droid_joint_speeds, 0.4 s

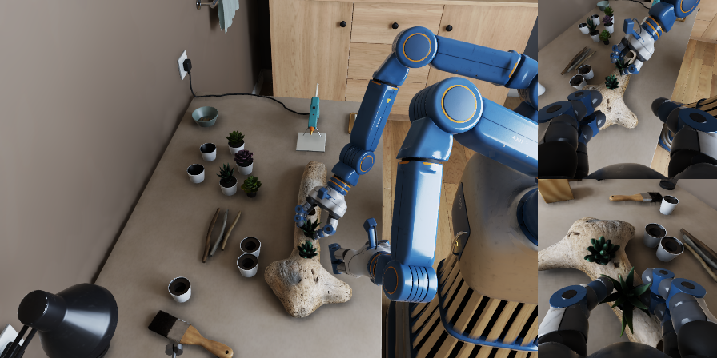R joints 0 71 8 95 136 22 -107, 567 83 92, 47 64 -60, 83 -55 7, 32, tips 0 -28 116, 15 26 117, -15 28 117. L joints -18 65 -76 114 95 96 -70, 454 249 221, 40 -69 -60, -88 -48 -3, 56, tips 0 40 116, 16 -38 117, -15 -39 117. Torso joints 219. Camera 495 864 1027, 16 -70 -69, -98 -18 -5

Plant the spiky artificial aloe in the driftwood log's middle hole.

[0.00, -0.02, 0.00, 0.01, 0.00, 0.00, 0.01, 0.53, 0.000, -0.032, 0.000, 0.000, 0.028, 0.000, 0.000, 0.029, 0.000, 0.00, 0.00, 0.00, 0.00, 0.00, 0.00, 0.00, 0.51, 0.000, 0.000, 0.000, 0.000, 0.000, 0.000, 0.000, 0.000, 0.000, 0.000]
